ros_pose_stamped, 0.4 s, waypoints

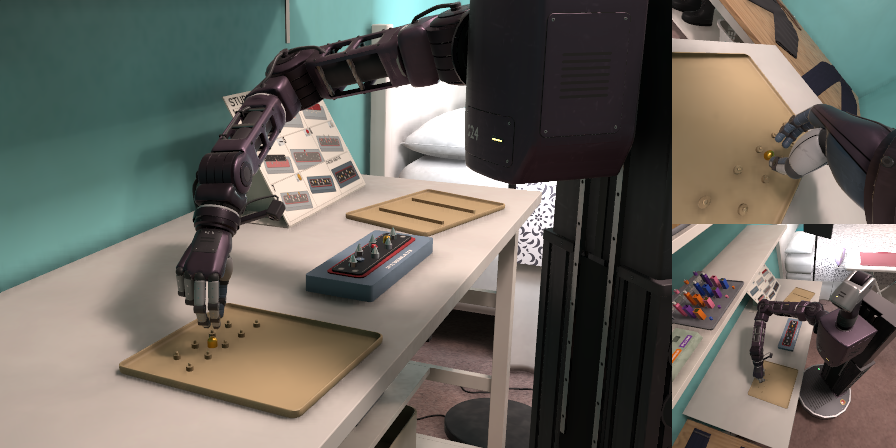R 444 -147 48, 0 0 -100, 51 86 0, 19, tips 12 24 104, 20 55 105, 6 56 105, -8 34 55, -18 34 49. Base. Camera 625 892 475, -31 -91 -27, -95 32 0
pose: {position: {x: 0.4443, y: -0.1475, z: 0.0476}, orientation: {x: 0.263, y: 0.965, z: 0.001, w: 0.001}}
gripper: {position: 0.0194}
thumb: {thumb_x: 0.0121, thumb_y: 0.0236, thumb_z: 0.1041}
index: {index_x: 0.0199, index_y: 0.0554, index_z: 0.1050}
middle: {middle_x: 0.0057, middle_y: 0.0557, middle_z: 0.1054}
ring: {ring_x: -0.0085, ring_y: 0.0339, ring_z: 0.0551}
little: {little_x: -0.0185, little_y: 0.0340, little_z: 0.0491}
base: {forward: 0.0000, left: 0.0000, turn_left: 0.000}

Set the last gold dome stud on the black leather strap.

pose: {position: {x: 0.4497, y: -0.1454, z: 0.0174}, orientation: {x: 0.263, y: 0.965, z: 0.001, w: 0.002}}
gripper: {position: 0.0192}
thumb: {thumb_x: 0.0122, thumb_y: 0.0240, thumb_z: 0.1042}
index: {index_x: 0.0199, index_y: 0.0547, index_z: 0.1050}
middle: {middle_x: 0.0057, middle_y: 0.0558, middle_z: 0.1054}
ring: {ring_x: -0.0085, ring_y: 0.0340, ring_z: 0.0551}
little: {little_x: -0.0183, little_y: 0.0339, little_z: 0.0491}
base: {forward: -0.0001, left: 0.0000, turn_left: 0.000}
